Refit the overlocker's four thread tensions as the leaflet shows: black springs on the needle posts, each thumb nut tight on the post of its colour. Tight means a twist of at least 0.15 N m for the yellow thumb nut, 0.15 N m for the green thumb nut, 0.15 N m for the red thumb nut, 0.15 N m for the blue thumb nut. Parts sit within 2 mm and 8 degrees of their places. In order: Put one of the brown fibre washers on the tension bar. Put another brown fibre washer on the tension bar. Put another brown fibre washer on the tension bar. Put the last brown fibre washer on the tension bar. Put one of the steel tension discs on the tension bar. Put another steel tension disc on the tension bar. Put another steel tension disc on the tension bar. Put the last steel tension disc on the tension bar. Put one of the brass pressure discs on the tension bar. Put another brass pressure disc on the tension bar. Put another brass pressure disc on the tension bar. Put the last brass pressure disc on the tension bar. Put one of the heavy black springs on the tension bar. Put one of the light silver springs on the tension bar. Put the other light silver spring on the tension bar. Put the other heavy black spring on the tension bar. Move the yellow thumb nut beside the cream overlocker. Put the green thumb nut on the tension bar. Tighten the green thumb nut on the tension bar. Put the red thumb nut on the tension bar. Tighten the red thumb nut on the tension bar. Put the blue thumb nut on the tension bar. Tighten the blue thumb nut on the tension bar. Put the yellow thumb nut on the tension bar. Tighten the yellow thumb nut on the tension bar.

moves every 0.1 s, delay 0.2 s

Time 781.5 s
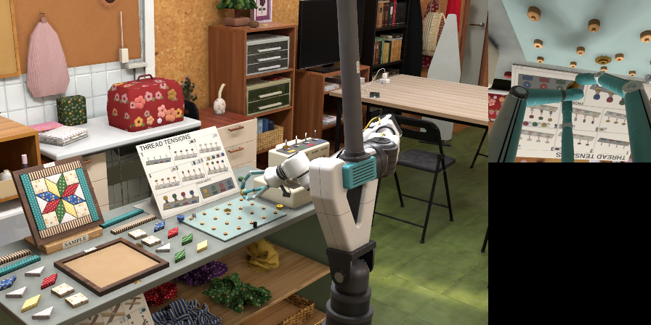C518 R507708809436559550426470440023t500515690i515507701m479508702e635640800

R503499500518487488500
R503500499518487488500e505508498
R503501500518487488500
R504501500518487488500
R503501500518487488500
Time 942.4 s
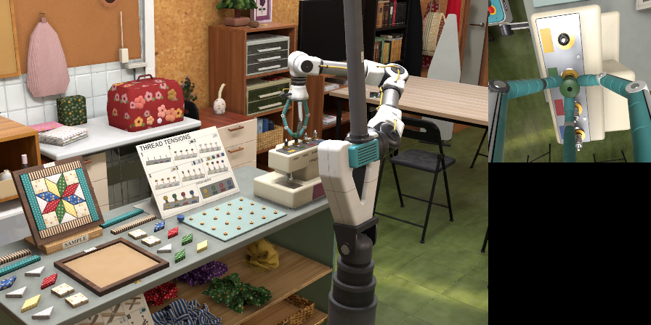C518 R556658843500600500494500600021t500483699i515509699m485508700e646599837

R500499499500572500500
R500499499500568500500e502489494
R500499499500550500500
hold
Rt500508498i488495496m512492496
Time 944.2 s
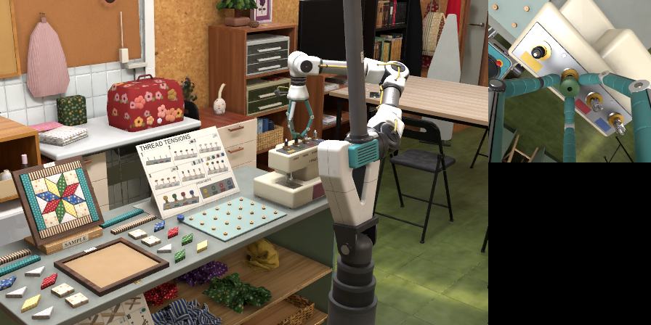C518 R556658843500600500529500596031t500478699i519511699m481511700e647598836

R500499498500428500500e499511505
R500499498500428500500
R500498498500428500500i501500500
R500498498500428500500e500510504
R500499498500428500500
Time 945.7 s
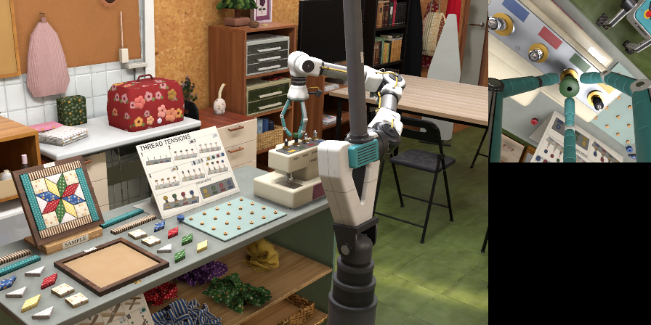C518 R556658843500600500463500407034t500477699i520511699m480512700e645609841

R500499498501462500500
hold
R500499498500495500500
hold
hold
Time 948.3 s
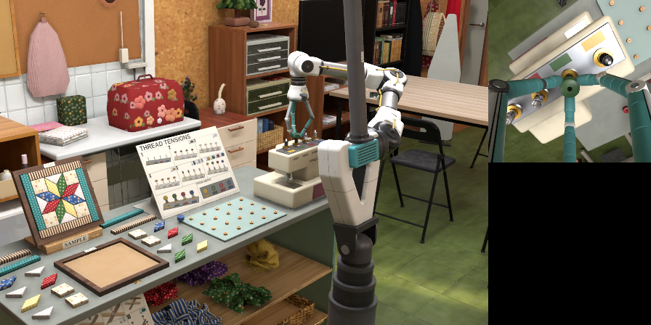C518 R556658843500600500412500547021t500483699i515508699m485509699e646603838

R500498499500572500500e502492496
R500498499500572500500
R500499498501572500500
R500499498501572500500e503491495
R500499499501572500500
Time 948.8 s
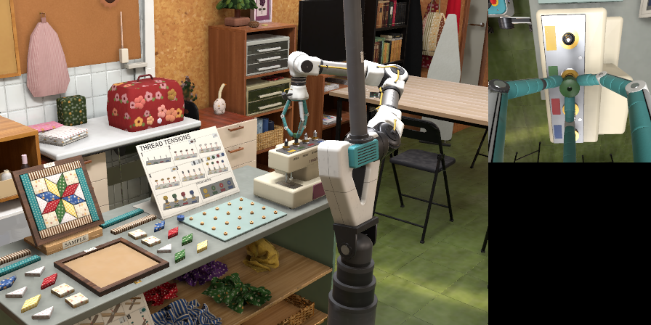C518 R556658843500600499495501600021t500483699i515508699m485509699e647599836

R500498499500572500500
R500499499500569500500e502491495
R500499499500550500500
hold
hold
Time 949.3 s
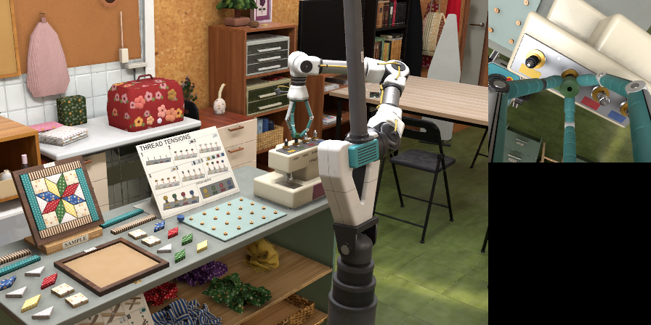C518 R556658843500600500581500558021t500483699i515508699m485508699e647594834

hold
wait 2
Rt500506498i491496497m509495497
R500498498500496500500t500501500i500500501m500500501
R500498498500477500500t500499500i501500500m499500500
R500499498500455500500t500498500i501501500m499501500
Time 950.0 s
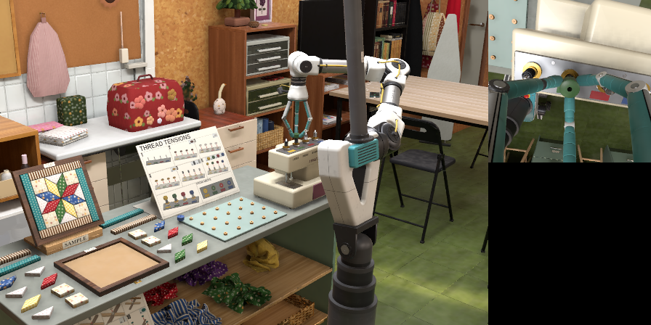C518 R556658843500600500589500546022t500483699i515508699m485509699e647594834

R500499499500437500500t500498500i502501499m499501499e501513506
R500499499500430500500t500497500m498502500
R500499499500429500500i503501500m497502500e500511505
R500498498500428500500t500498500
R500499498500428500500t500498500
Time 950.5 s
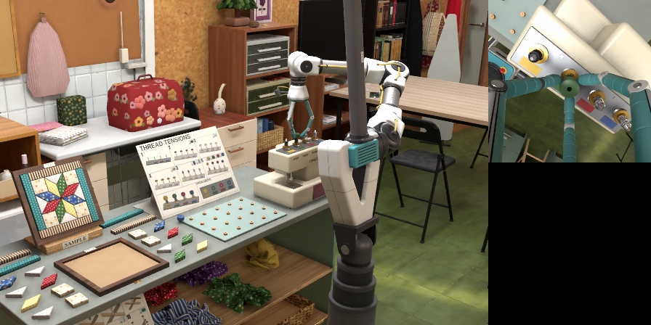C518 R556658843500600500539500592029t500479699i518510699m482510699e647598836

R500499498500428500500e501512505
R500499498500428500500
R500499498500428500500e501510504
R500498498500428500500
R500499499500428500500e500510504
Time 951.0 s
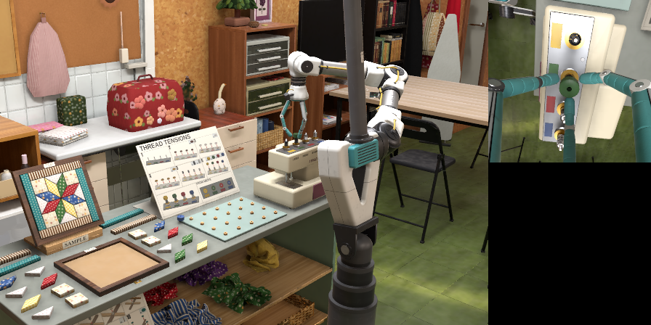C518 R556658843500600500442500581033t500477699i519511699m480511700e646602838

R500498499500428500500
R500499499500428500500i501501500e501509503
R500499498500428500500
R500499498500428500500
R500499498500428500500e499508503
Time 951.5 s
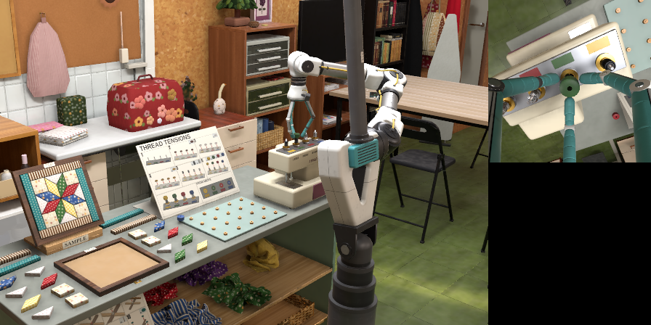C518 R556658843500600500400500493034t500477699i520512699m480511700e646605839

R500499498500428500500
R500498498500428500500
R500498498500428500500e499508503
R500499499500428500500
R500499499500432500500
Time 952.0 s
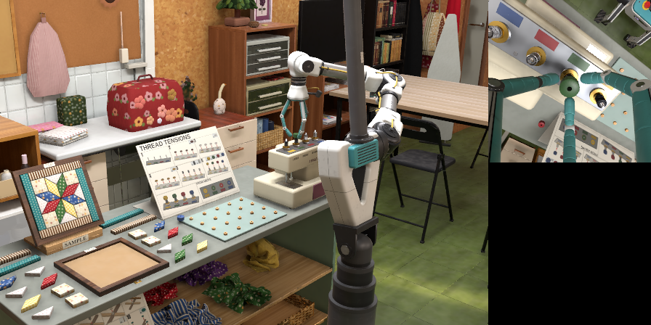C518 R556658843500600500445500416034t500477699i520512699m480511700e645608840

R500499498501451500500
hold
R500498498500490500500
hold
hold
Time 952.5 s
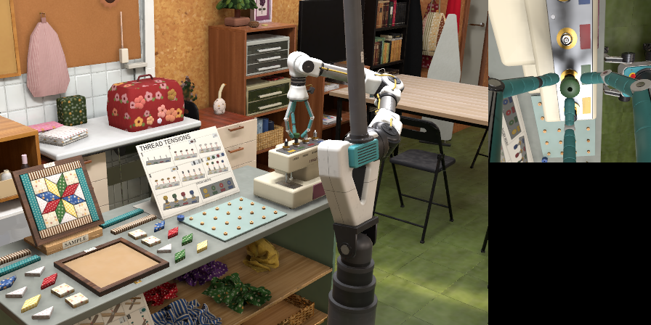C518 R556658843500600500525500403034t500477699i520512699m480511700e644610842

hold
Rt500504500i496498500m504498500
R500499498501501500500
Rt500504500i496498500m504498500
Rt500504500i496497500m504498500
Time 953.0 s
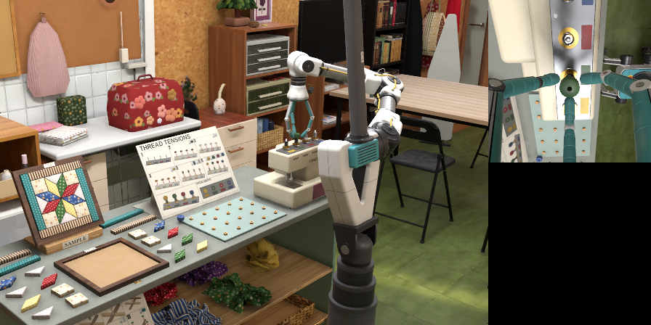C518 R556658843500600500526499403028t500480699i518511699m483510700e644610842

R500499499500501500500t500504500m505497500
R500499499500505500500t500501500i499499500m502499500
R500499499500523500500t500505498i493496497m508495497e504497498
R500499498500545500500t500510496i486492494m514492494
R500499498500562500500t500511496i485492494m515490493
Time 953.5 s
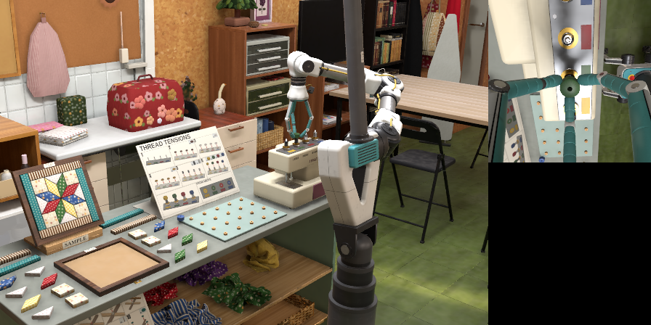C518 R556658843500600500523500403025t500482700i516510700m484509700e644610842

R501498498500569500500m514490494e504494497
R501498499500571500500i485493495
R501498498501572500500t500512496i483493494m515489494
R500498498501572500500e504494497
R500498498500572500500i483492494
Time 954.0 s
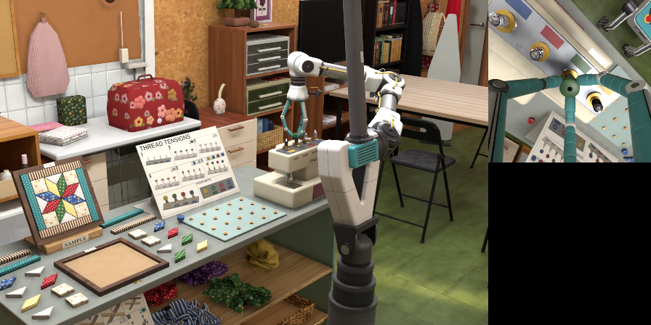C518 R556658843500600500433500426021t500483699i515508699m486509699e645607840

R500498498500572500500
R500499498500572500500e502494497
R500498498500572500500
R500498498500572500500e503492496
R500498499500572500500
